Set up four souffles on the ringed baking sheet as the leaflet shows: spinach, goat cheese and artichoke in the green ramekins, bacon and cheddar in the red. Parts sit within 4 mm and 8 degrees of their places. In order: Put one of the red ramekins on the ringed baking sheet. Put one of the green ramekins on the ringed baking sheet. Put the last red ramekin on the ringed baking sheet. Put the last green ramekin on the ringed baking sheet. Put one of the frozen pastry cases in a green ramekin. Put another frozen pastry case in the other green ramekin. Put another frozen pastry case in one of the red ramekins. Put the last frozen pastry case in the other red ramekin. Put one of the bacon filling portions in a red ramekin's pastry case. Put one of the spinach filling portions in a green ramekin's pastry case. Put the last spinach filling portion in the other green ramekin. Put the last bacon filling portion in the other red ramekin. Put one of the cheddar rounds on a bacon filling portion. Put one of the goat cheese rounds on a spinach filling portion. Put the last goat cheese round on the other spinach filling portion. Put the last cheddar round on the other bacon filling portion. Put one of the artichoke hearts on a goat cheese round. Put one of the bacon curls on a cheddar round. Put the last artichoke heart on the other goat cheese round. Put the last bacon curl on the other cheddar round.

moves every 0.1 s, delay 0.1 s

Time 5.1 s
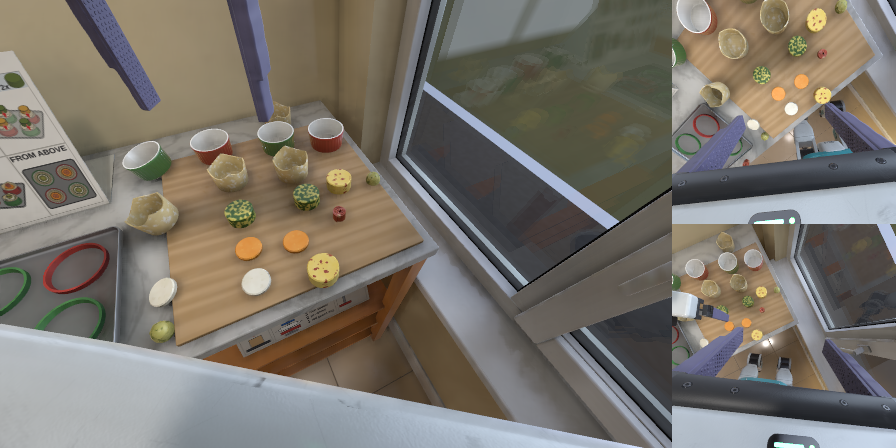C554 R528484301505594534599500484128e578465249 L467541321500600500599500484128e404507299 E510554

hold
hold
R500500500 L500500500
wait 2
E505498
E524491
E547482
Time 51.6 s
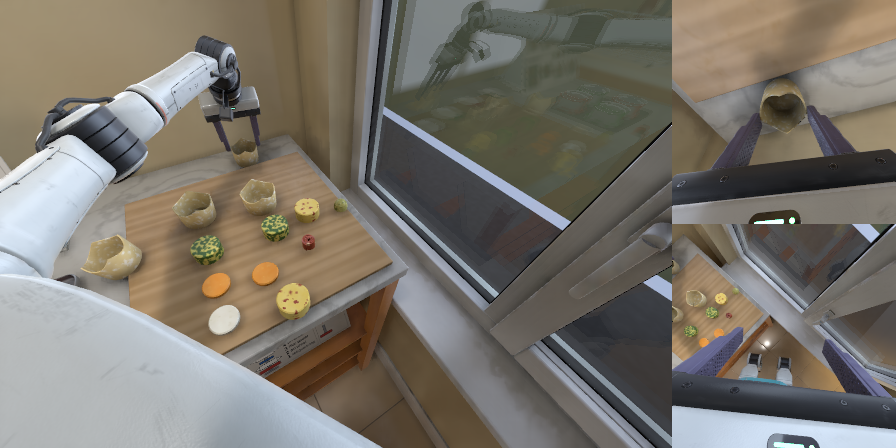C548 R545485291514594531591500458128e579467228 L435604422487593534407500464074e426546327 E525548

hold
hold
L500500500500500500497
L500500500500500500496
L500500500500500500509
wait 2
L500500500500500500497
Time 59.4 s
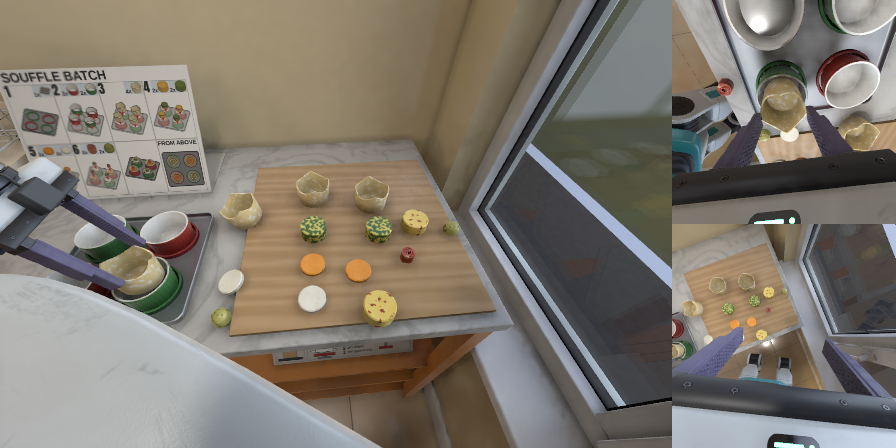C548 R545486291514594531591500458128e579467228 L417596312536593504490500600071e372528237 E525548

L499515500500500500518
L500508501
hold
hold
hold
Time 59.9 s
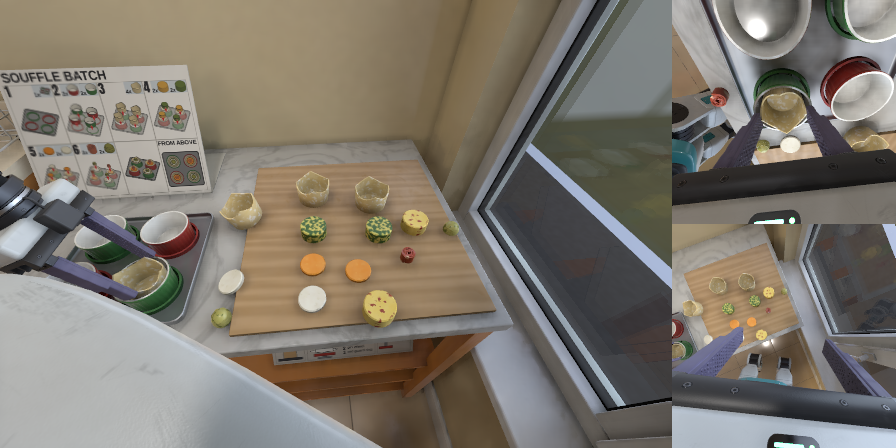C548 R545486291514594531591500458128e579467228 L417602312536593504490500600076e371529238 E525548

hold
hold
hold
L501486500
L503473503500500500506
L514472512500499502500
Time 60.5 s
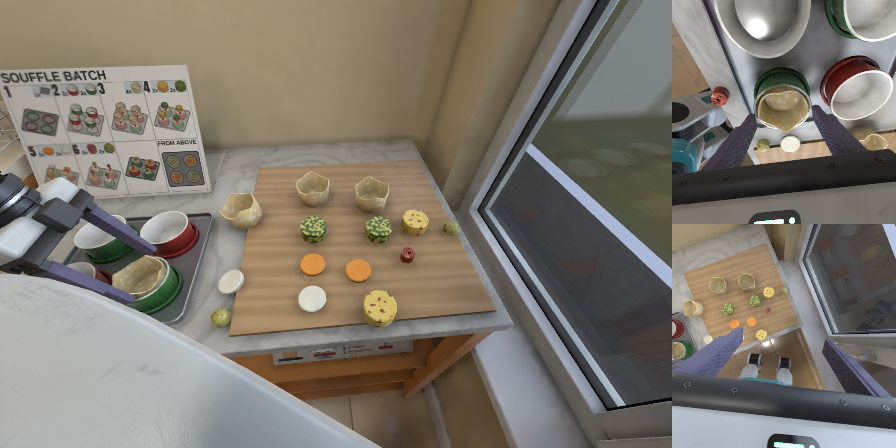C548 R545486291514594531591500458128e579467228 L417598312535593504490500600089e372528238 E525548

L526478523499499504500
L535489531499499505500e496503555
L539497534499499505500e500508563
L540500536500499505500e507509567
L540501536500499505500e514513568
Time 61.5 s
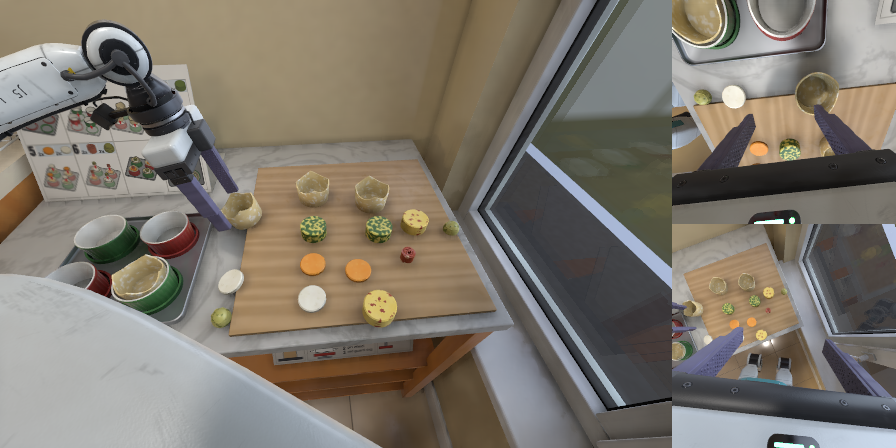C548 R545485291514594531591500458128e579467228 L456590346517599501486501599095e388540303 E525548

L541500536500499506500
L541500536500499506500
L540500535500499506500
L540501535501499506500
L538502534501499505500
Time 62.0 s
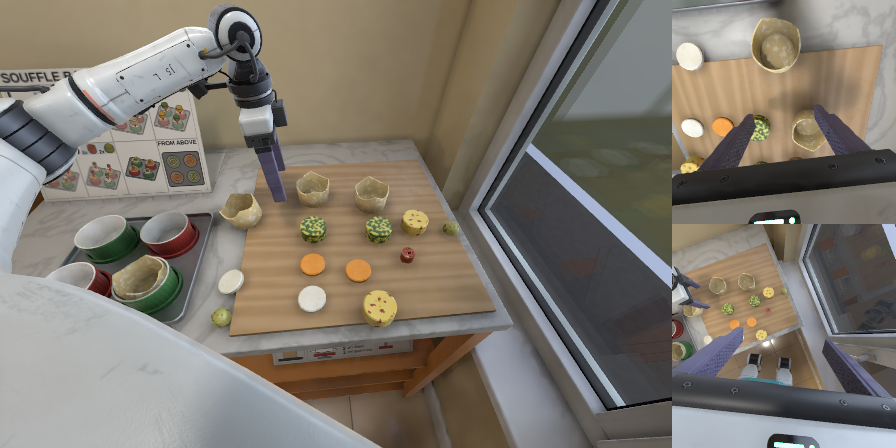C548 R545486291514594531591500458128e579467228 L478591365505600500484501599095e418542325 E525548

L529507527501499504500
L518510518
L508507509501500501500
hold
L500500501
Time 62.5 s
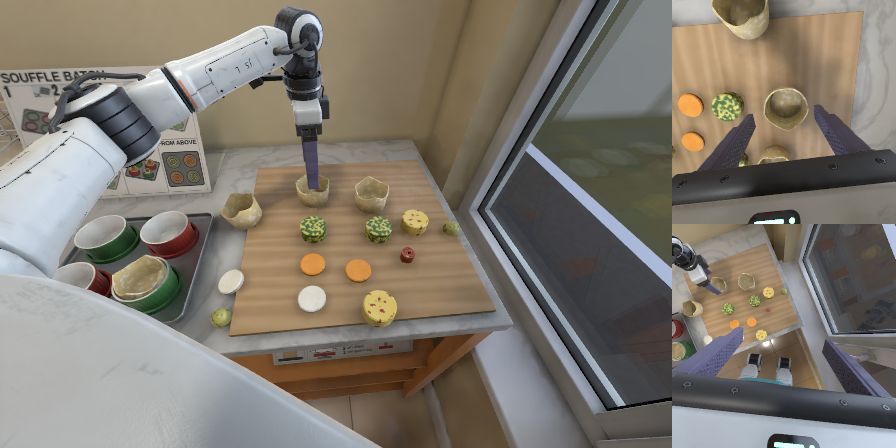C548 R545486291514594531591500458128e579467228 L489594375500600499483501598095e433541329 E525548

hold
L499502501501500500497
L499511501501501500496
L500520502
L501521502
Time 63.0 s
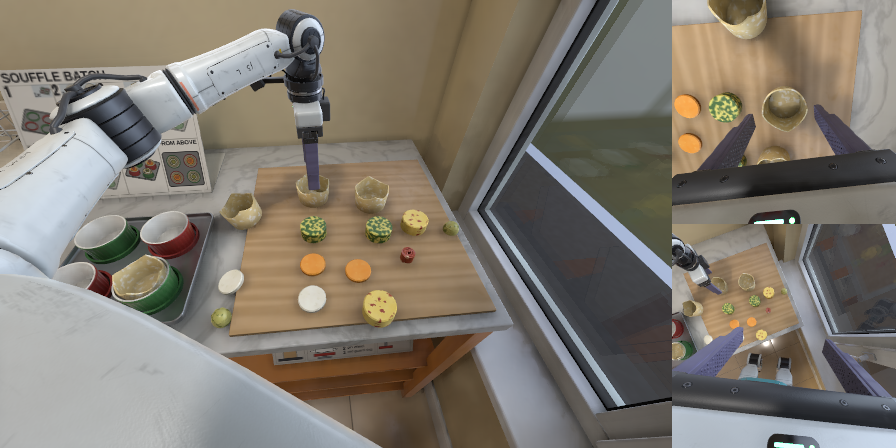C548 R545486291514594531591500458128e579467228 L489597376500600501483499599095e432543329 E525548

L501516501
L500508500500500499497
hold
L500500500500500500497
hold
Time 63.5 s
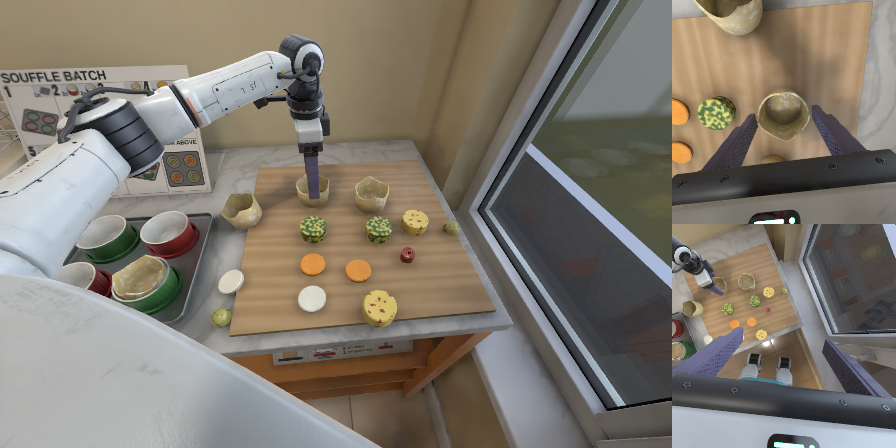C548 R545486291514594531591500458128e579467228 L489603376500600500483500599085e432545328 E525548

L500500500500500500497
L500500500
L500500500500500500497
hold
hold
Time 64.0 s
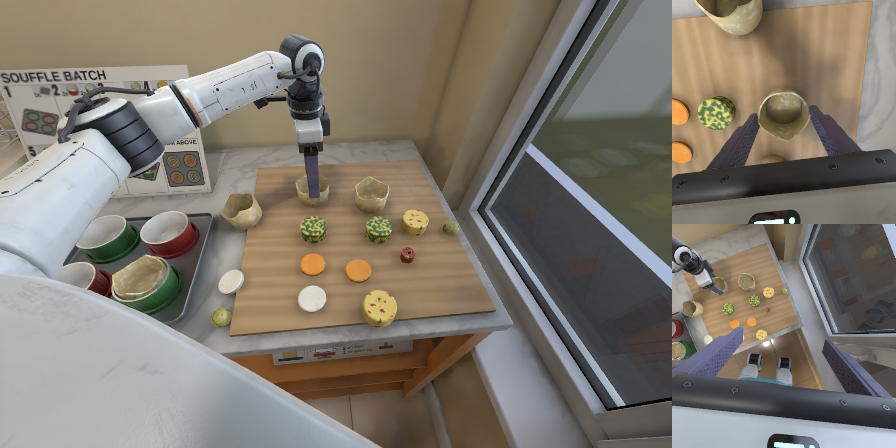C548 R545486291514594531591500458128e579467228 L489603376500600500483500599081e432545328 E525548

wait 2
L500500500500500500497
L500500500500500500496
L500500500500500500509
L500500500500500500497
hold
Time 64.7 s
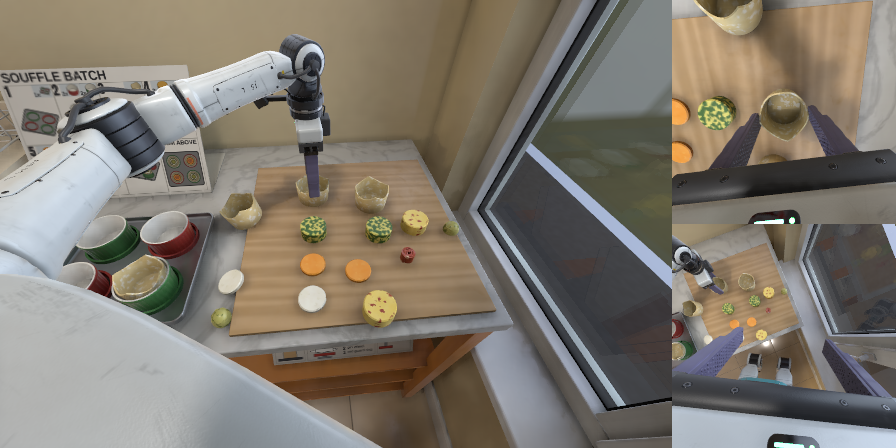C548 R545486291514594531591500458128e579467228 L489603376500600500483500599077e432545328 E525548

hold
L500500500500500500509
hold
L500500500500500500509
L500500500500500500497
L500500500500500500496
L500500500500500500509
hold
L500500500500500500509
L500500500500500500497
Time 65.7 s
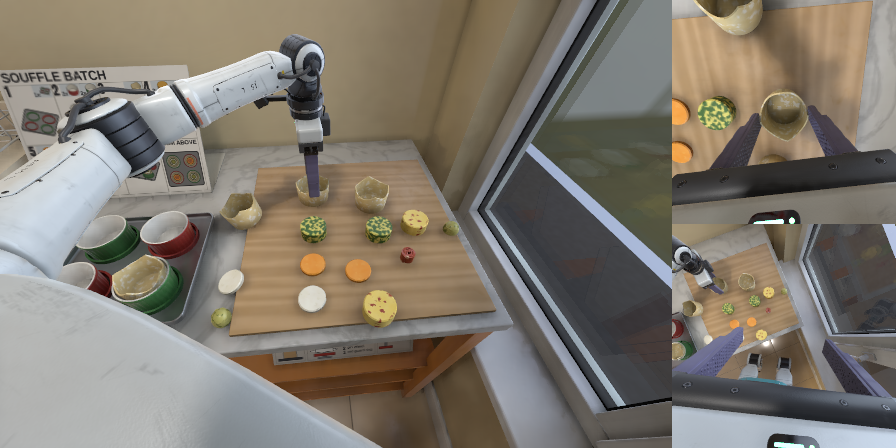C548 R545486291514594531591500458128e579467228 L489603376500600500483500599075e432545328 E525548

hold
hold
L500500500500500500509
L500500500500500500497
L500500500500500500496
L500500500500500500509
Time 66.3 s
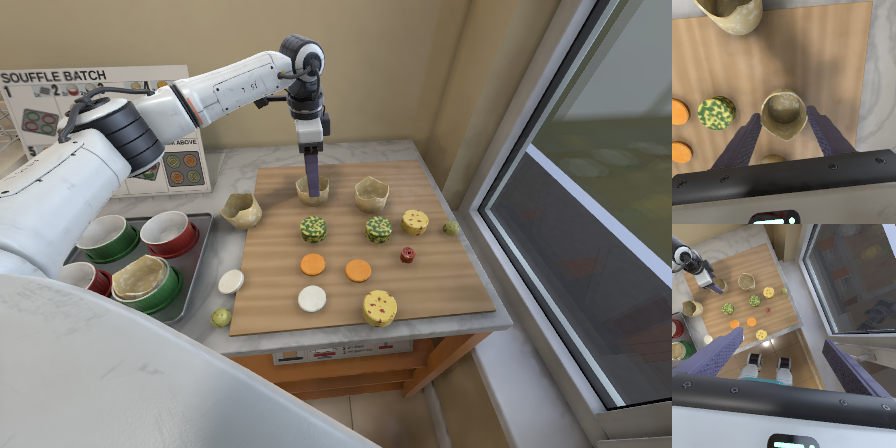C548 R545486291514594531591500458128e579467228 L489603376500600500483500599075e432545328 E525548

hold
L500500500500500500509
L500500500500500500497
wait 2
L500500500500500500509
L500500500500500500509
L500500500500500500509
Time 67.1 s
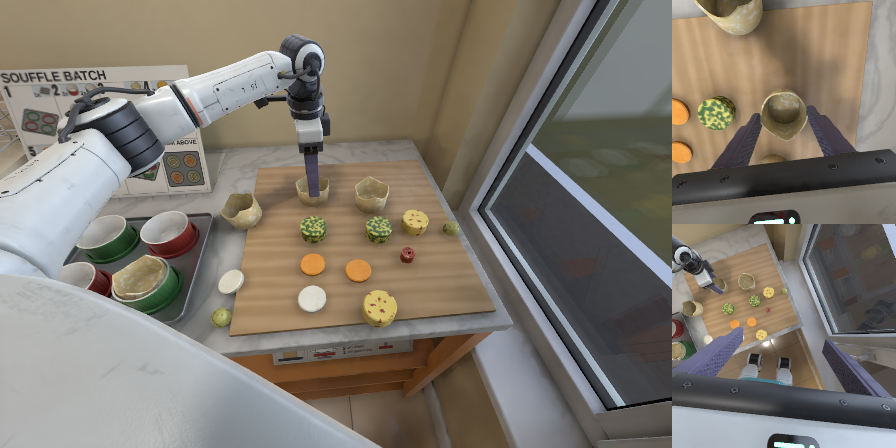C548 R545486291514594531591500458128e579467228 L489603376500600500483500599074e432545328 E525548

hold
hold
L500487500
L500473500
L500462500
L497459499
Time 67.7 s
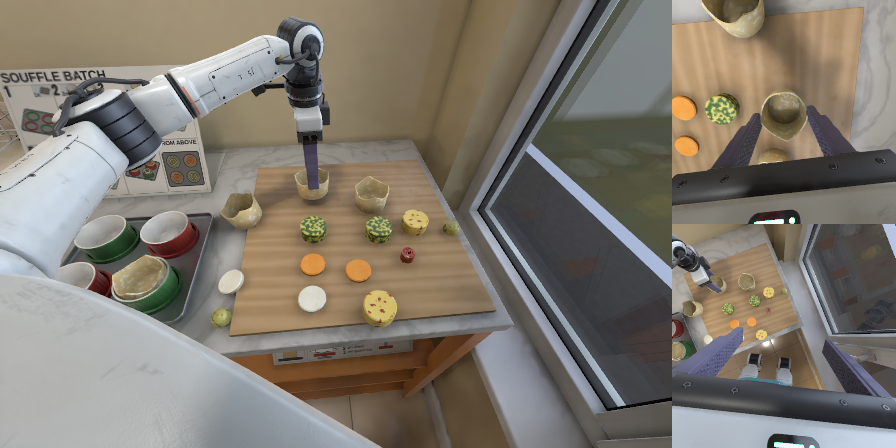C548 R545486291514594531591500458128e579467228 L489593376500600500483500599073e433541329 E525548

Re500500499 L487462496e489478498
L474470491e475479494
L461483487500501500500
L452495484
L449500482499501500500
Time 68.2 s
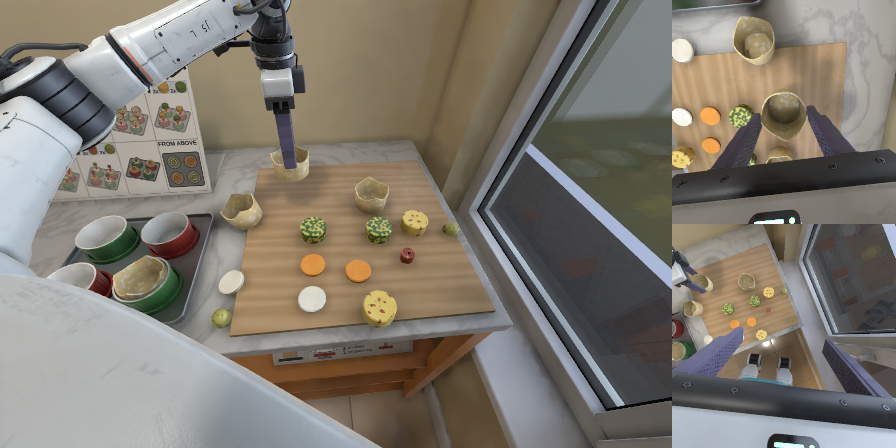C548 R545486291514594531591500458128e580467227 L473580371500600502484498599073e417534324 E525548

L449500482
L449500483499501500500
L449500483
L449500483499501500500
L449500482
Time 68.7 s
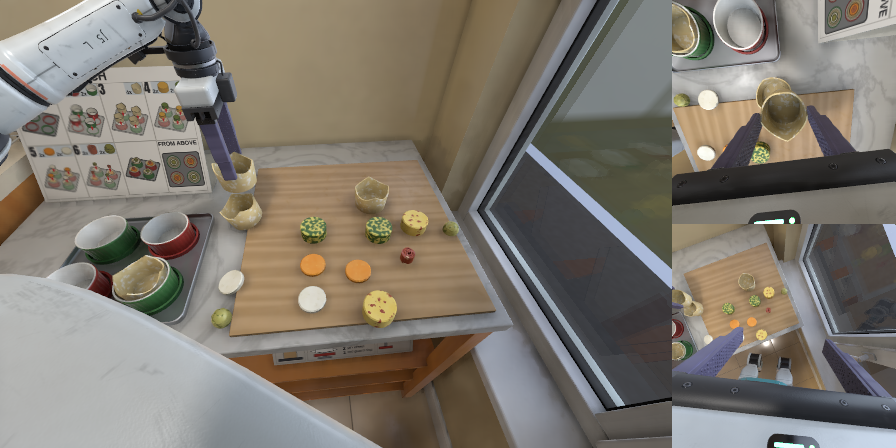C548 R545486291514594531591500458128e580467227 L445580361501600501486499599073e394536309 E525548

L449500482499501501500
L449500483
L450500483499501500500
L450500483
L449500483500501501500
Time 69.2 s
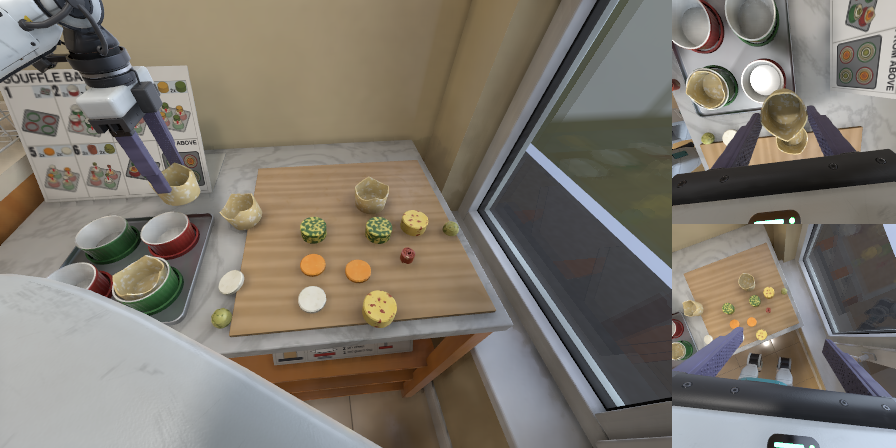C548 R545486291514594531591500458128e580467227 L417580352501600500488500599073e379535290 E525548

L449499483500501501500
L449499483
L450501483e489501470
L451504483499501500500
L454508484
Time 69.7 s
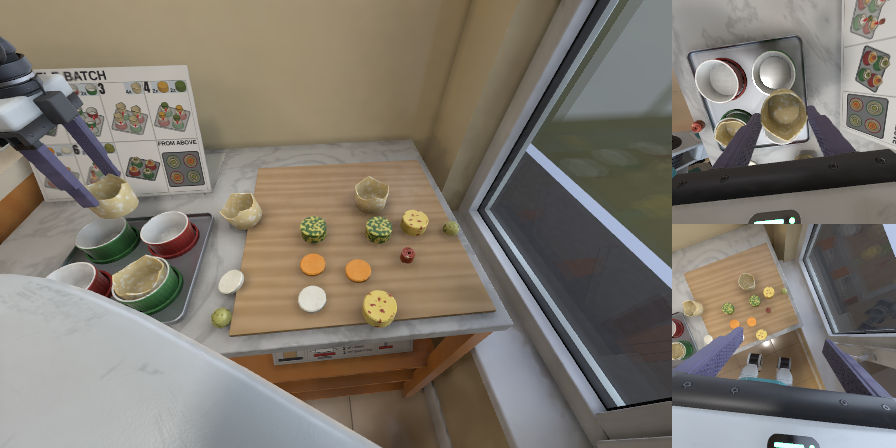C548 R545485291514594531591500458128e579467228 L389580342501600500490500599073e372534272 E525548

L467515489500501501500
L483518495
L494512498
hold
hold
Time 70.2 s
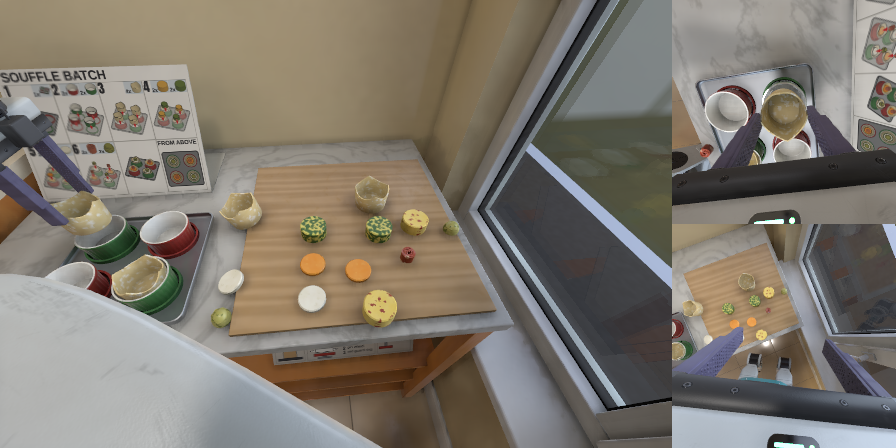C548 R545485291514594531591500458128e579466228 L380586339500600500491500600073e371533266 E525548

L500500500
L500502500
L501509500
L501517501
L500521501
L500522500
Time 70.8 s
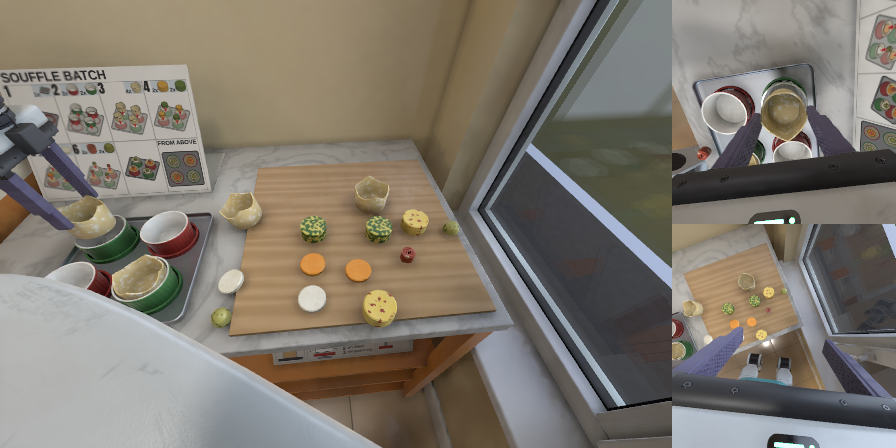C548 R545485291514594531591500458128e579466228 L380592339500600500491500600073e371533265 E525548

L500521500
L500520500e499503498
L500515500
L501510501500500500516
L500505500
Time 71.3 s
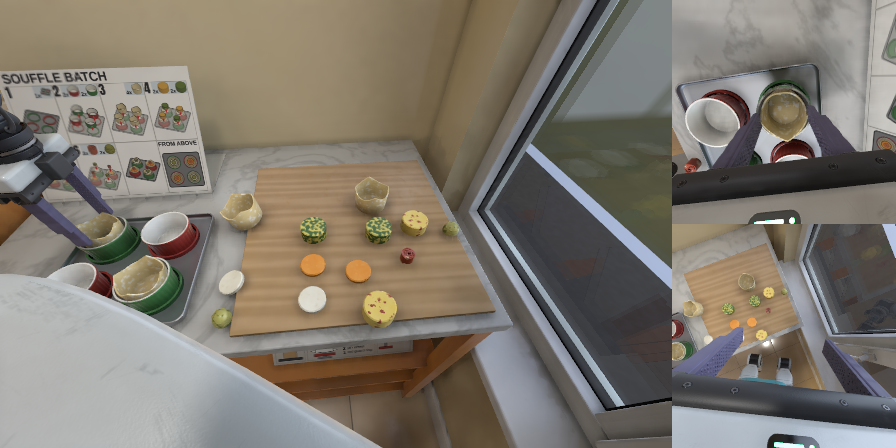C548 R545486291514594531591500458128e580467227 L380603339500600500491500600073e371534265 E525548

L500502500
hold
hold
hold
hold
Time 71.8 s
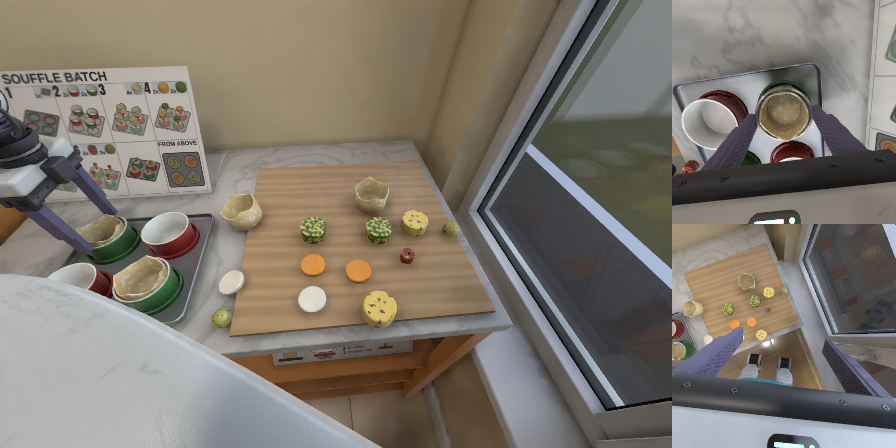C548 R545486291514594531591500458128e580467227 L380604339500600500490500600089e371534265 E525548

hold
L501486500
L505472501500500500506
L519471504
L535478508
L546488511
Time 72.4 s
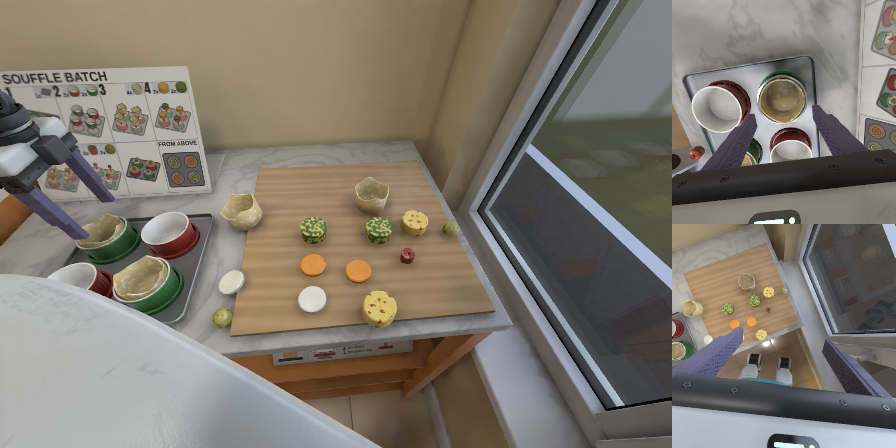C548 R545486291514594531591500458128e580467228 L388592341500600500491500600089e371534268 E525548

L552497511
L554500511
L554500512
L554500512
L554500512
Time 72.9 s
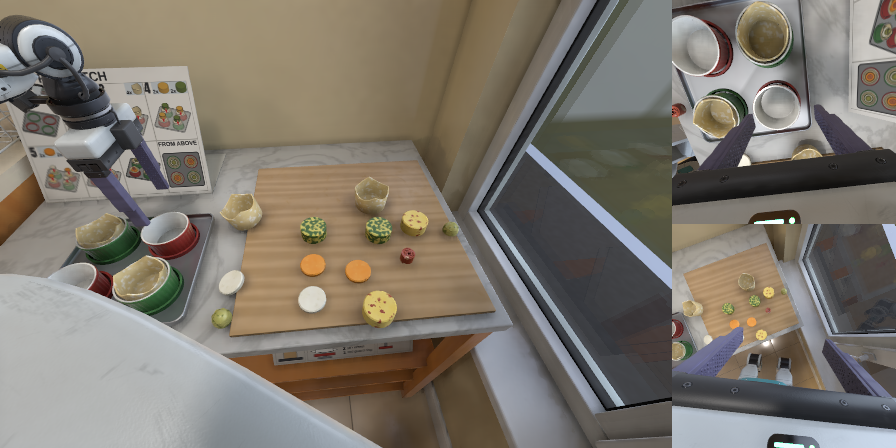C548 R545486291514594531591500458128e580467227 L417592347500600500490500600095e377535285 E525548

L554500512
L554500512
L554500512
L554500512
L554500512e532501534
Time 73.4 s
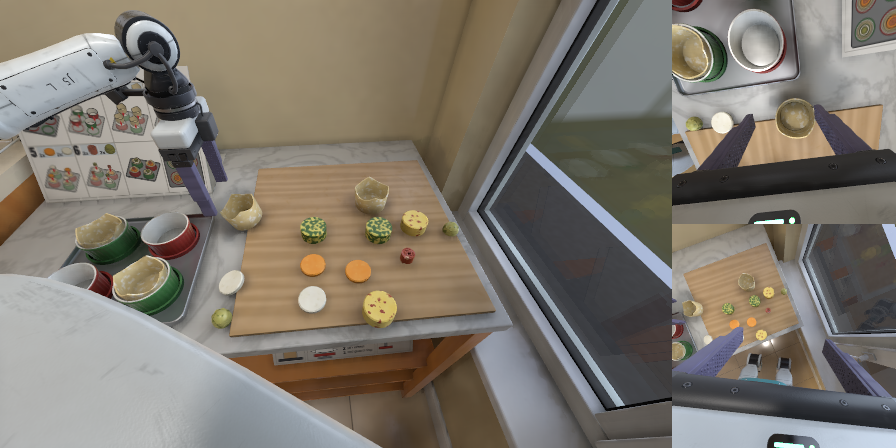C548 R545486291514594531591500458128e580467227 L447592354500600499490501600095e391538306 E525548

L554500512
L554500512
L554500511
L554500511
L554500512
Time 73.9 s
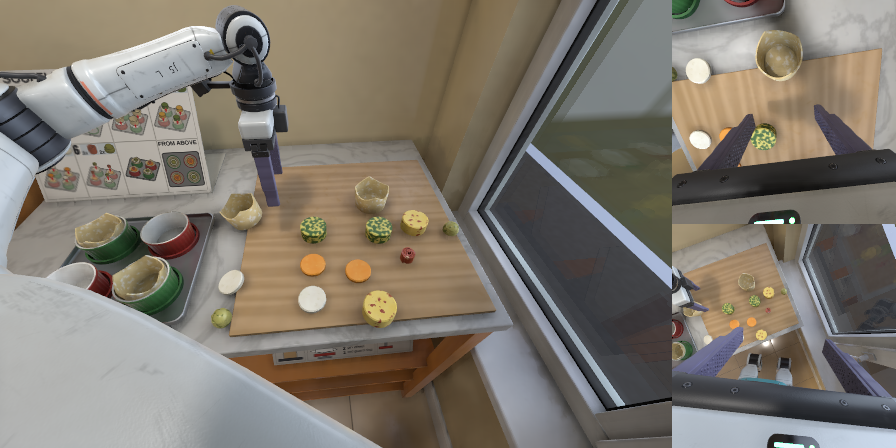C548 R545486291514594531591500458128e579467227 L477591360500600499490501600095e414538323 E525548

L554500512
L554500512
L554500512
L554500512
L553500512
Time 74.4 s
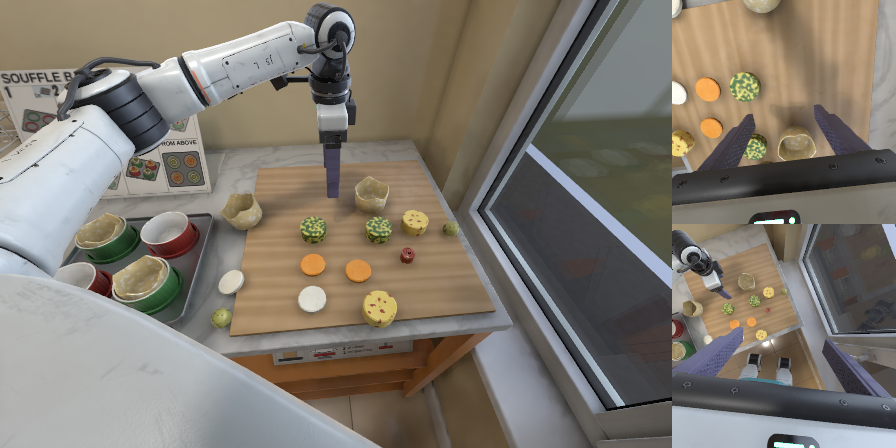C548 R545486291514594531591500458128e579467227 L507591367500600499490501600095e443537330 E525548

L551502512
L540506510
L526508507
L512506504
hold
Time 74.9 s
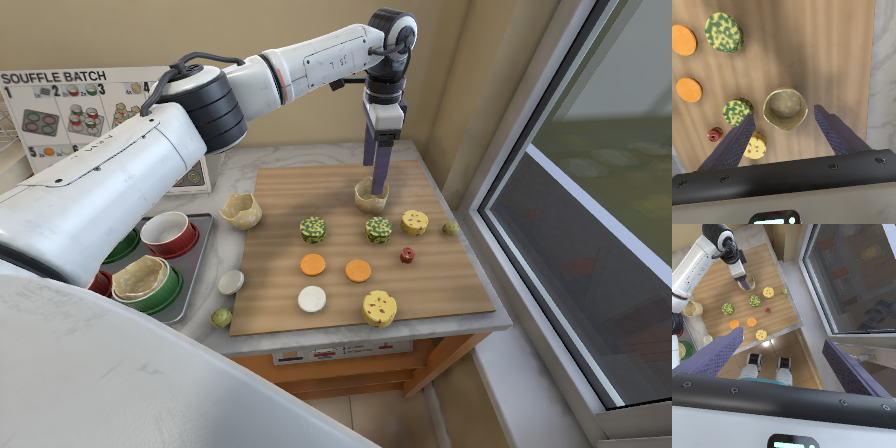C548 R545486291514594531591500458128e579467227 L525594371500600499490501600095e465536328 E525548

hold
hold
L500511501501500500497
L501522501501500500496
L500522500
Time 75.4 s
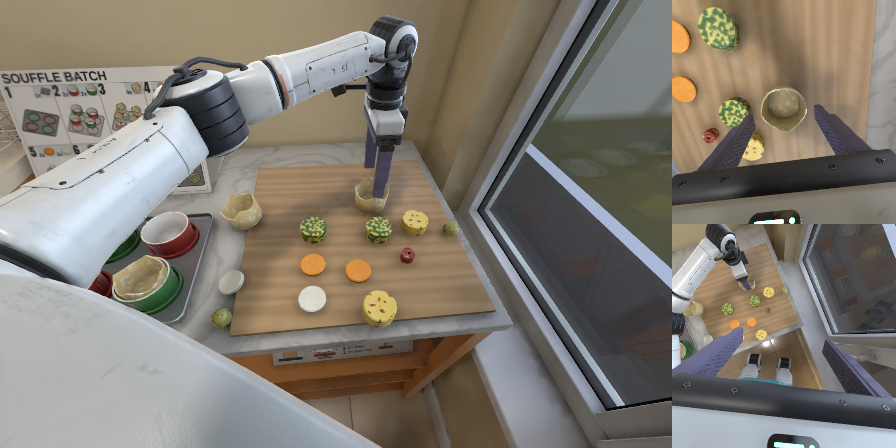C548 R545486291514594531591500458128e579467227 L525599371500600500490499600091e464538329 E525548

L500516500500500499497
L500508500
L500503500500500500497
hold
L500499500500500500497
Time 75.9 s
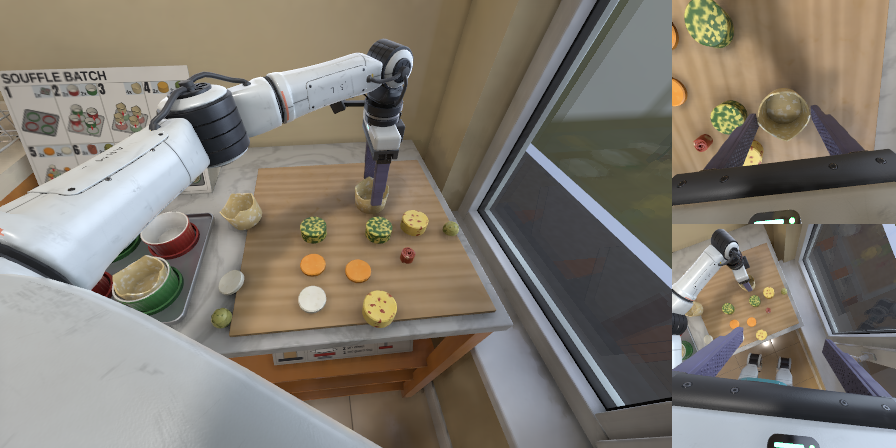C548 R545486291514594531591500458128e579467227 L525603371500600500490500600085e463541329 E525548

hold
L500500500500500500497
hold
hold
hold
hold
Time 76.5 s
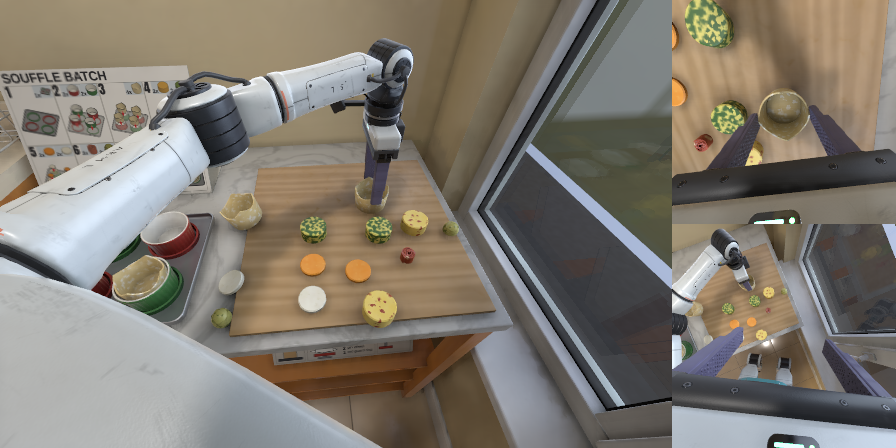C548 R545486291514594531591500458128e579467227 L525603371500600501490500600080e463540329 E525548

L500500500500500500497
L500500500500500500496
L500500500500500500509
L500500500500500500497
hold
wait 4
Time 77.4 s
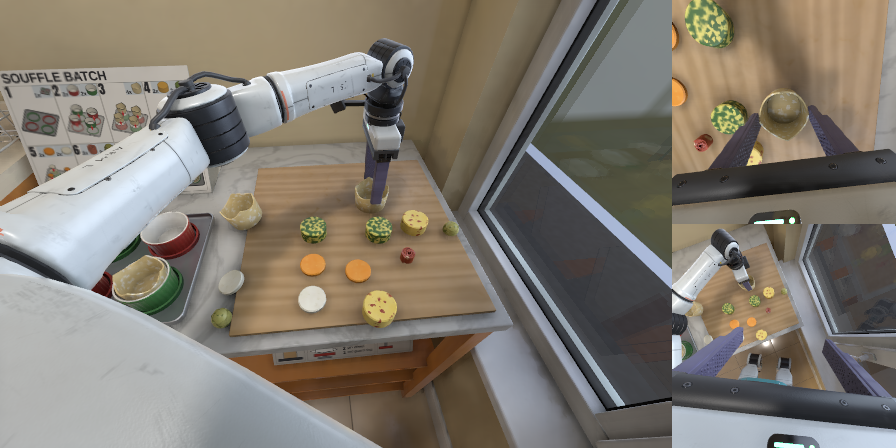C548 R545486291514594531591500458128e579467227 L525603371500600501490499600076e463540329 E525548

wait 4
L500500500500500500497
L500500500500500500496
L500500500500500500509
hold
L500500500500500500497
hold
hold
L500500500500500500509
L500500500500500500509
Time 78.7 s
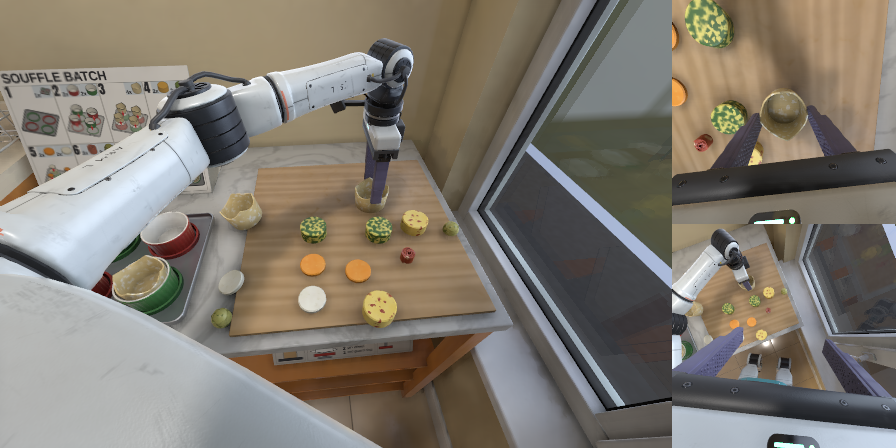C548 R545486291514594531591500458128e579467227 L525603371500600501490499600073e463540329 E525548

L500500500500500500497
L500500500500500500496
L500500500500500500509
L500500500500500500497
L500498500
L500486500
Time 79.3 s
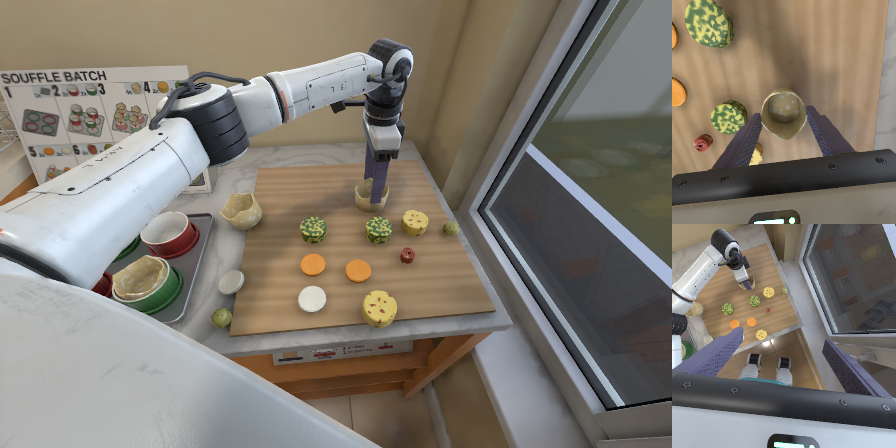C548 R545486291514594531591500458128e579467227 L525603371500600501490499600073e463540329 E525548

L500472500
L500462500
L498459499500500500496
L486463493500500500509
L472471488500500500497
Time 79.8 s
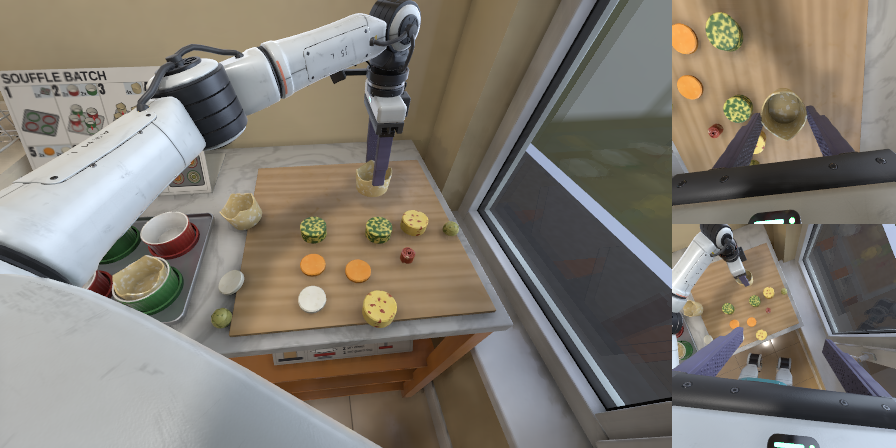C548 R545486291514594531591500458128e579467227 L524586371500600501491499600071e461531329 E525548

L459484483499500500496
L452495479499500500509e444501502
L449500478e441497497
L448500477e443496492
L449501476
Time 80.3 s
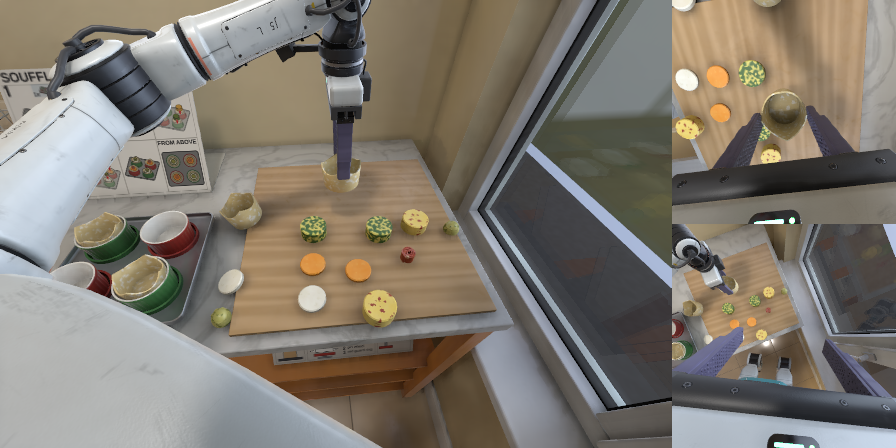C548 R545486291514594531591500458128e579467227 L501579361501600502491498600071e431530328 E525548

L449502477
L449501478
L448500477
L448500477
L449501477
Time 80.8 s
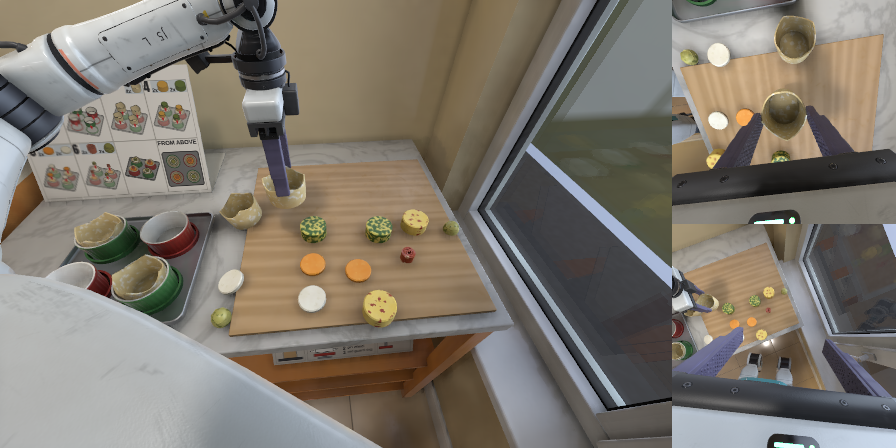C548 R545485291514594531591500458128e579467227 L473579348501600501491499600071e403532317 E525548

L449501477
L449501477
L449501477
L449500477
L449500478499500501500
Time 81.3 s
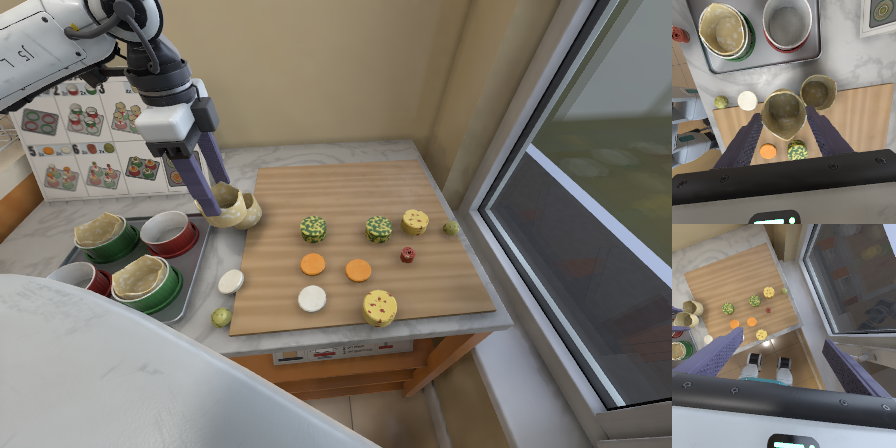C548 R545485291514594531591500458128e579467228 L445579336501600501491499600071e382534294 E525548

L449500478
L449500478
L450500478
L450500477
L450500477e492490444
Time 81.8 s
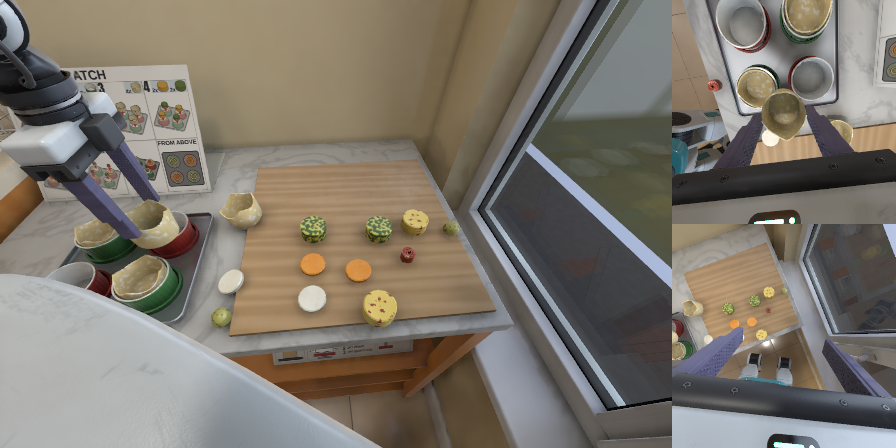C548 R545485291514594531591500458128e579467228 L418580323501600501491499600071e371536265 E525548

L450500478e497478444
L450501478e502474445
L451503479e506478452
L454507481
L467514486
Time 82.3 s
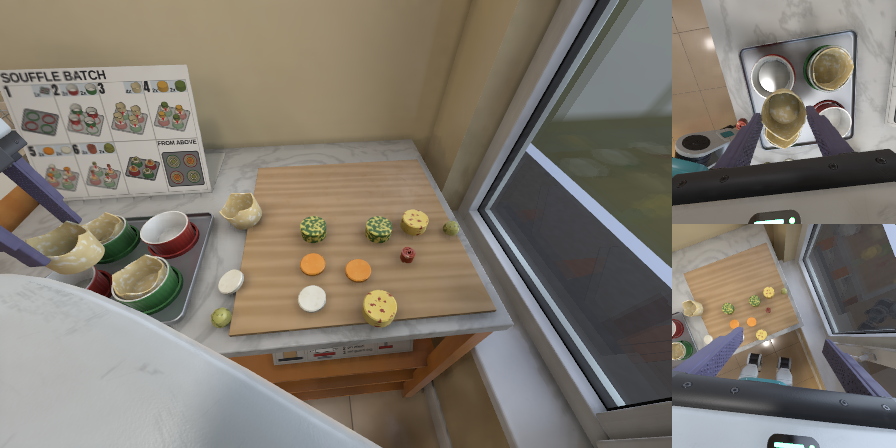C548 R545486291514594531591500458128e579467228 L390581311501600500491500600071e372526238 E525548

L483519493
L494513497
L499504499
hold
hold
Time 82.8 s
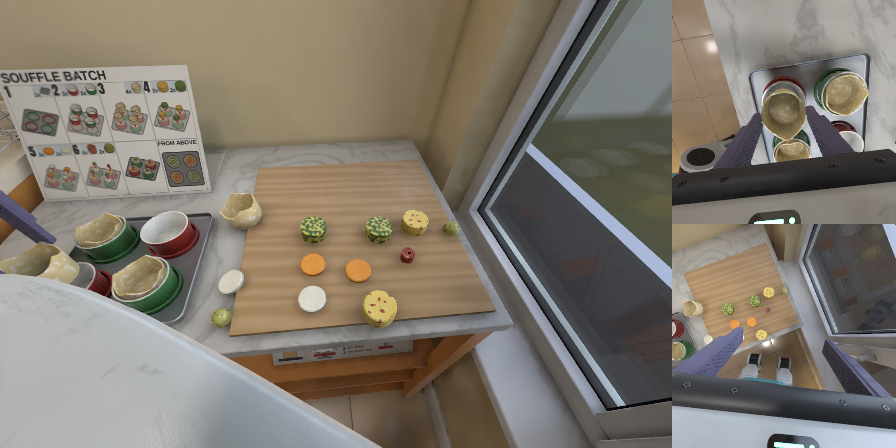C548 R545486291514594531591500458128e579467227 L383587308500600500491500600071e373526234 E525548

hold
hold
L500500501
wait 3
L500508500
L500518500
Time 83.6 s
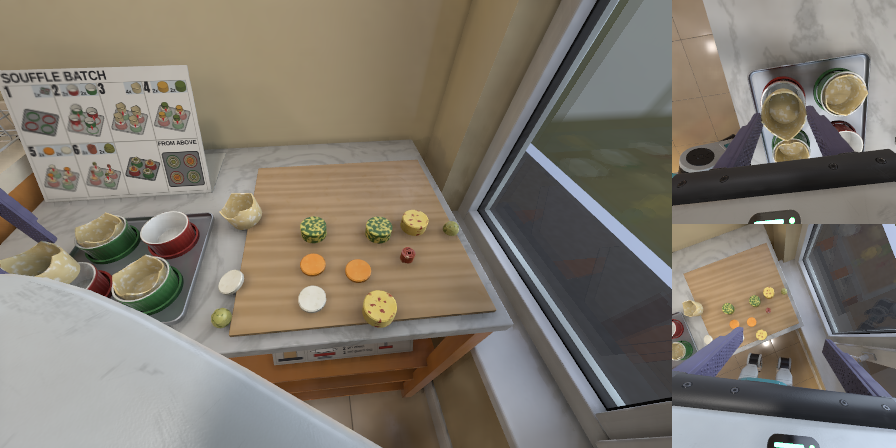C548 R545486291514594531591500458128e579467227 L383587309500600500491500600071e373527234 E525548

L500522500
L500522500
L500521500e500504500
L501520500e499506500
L500515500
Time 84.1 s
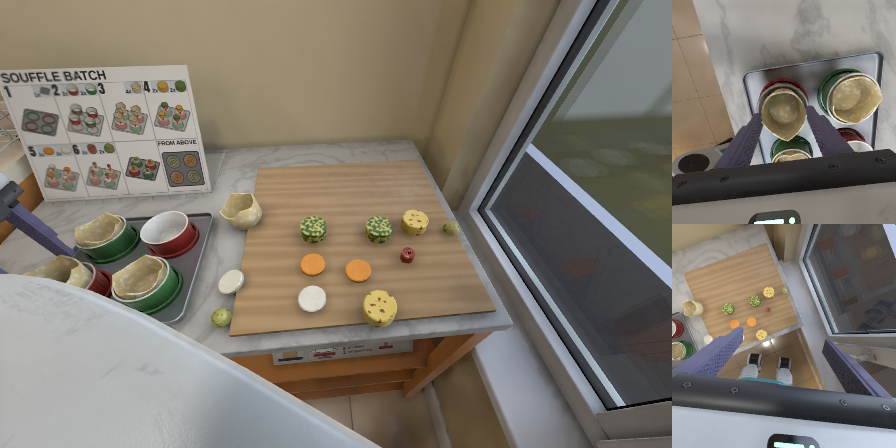C548 R545485291514594531591500458128e579466228 L383599308500600500490500600071e372528234 E525548

L500510500500500500518
L500505499
hold
hold
L500500500
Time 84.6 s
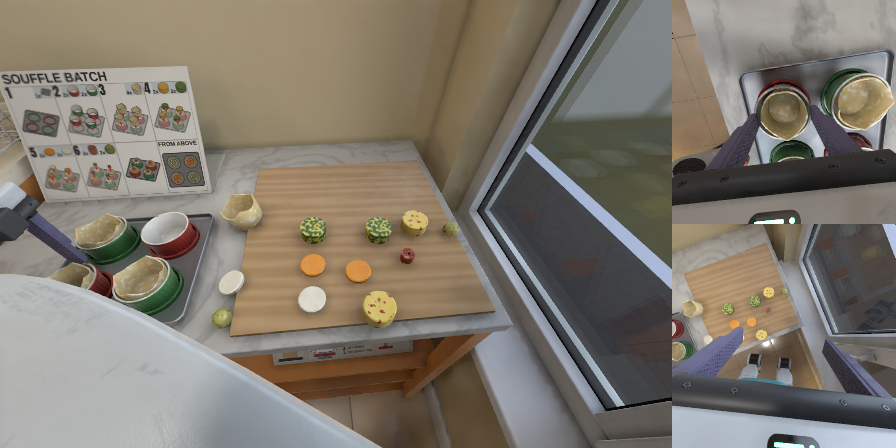C548 R545486291514594531591500458128e580467227 L384603308500600500491500600089e372529234 E525548

hold
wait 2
L500488500
L502475502500499500506
L510469507500498499500
L519471514499496497500
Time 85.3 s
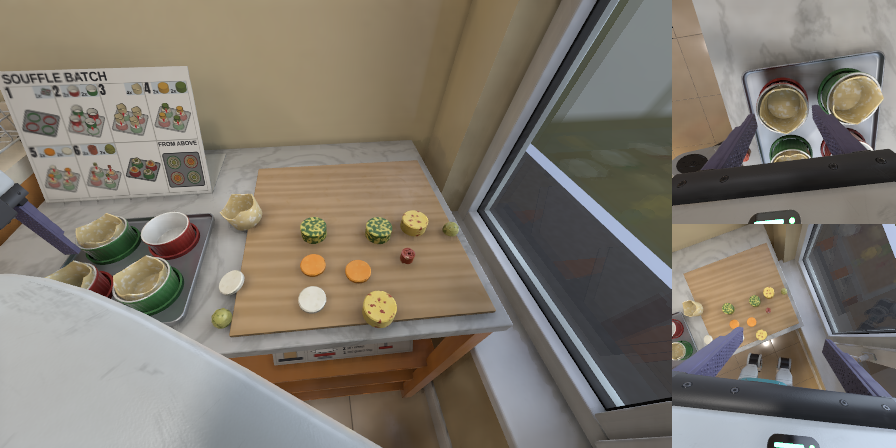C548 R545486291514594531591500458128e580467228 L385594310501600500489500599089e372528236 E525548

L530482523498494496500e494504532
L539494530498493496500
L542499532498492495500
L542500532499491494500
L543500532500491494500
